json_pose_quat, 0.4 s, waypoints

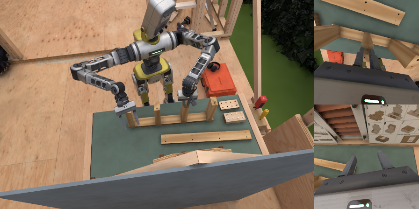R 533 -330 341, 78 0 -62, 0 -100 0, 62. L 493 26 257, 0 0 -100, -32 -95 0, 18. Base. Camera 1036 -355 1317, -49 17 -85, 39 92 -4
{"right": {"position": [0.533, -0.330, 0.341], "rotation": [0.001, 0.900, 0.000, 0.435], "gripper": 0.062}, "left": {"position": [0.493, 0.026, 0.257], "rotation": [0.000, 0.986, -0.165, 0.002], "gripper": 0.018}, "base": [0.000, 0.000, 0.000]}

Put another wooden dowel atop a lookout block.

{"left": {"position": [0.493, 0.026, 0.264], "rotation": [0.000, 0.986, -0.164, 0.001]}}
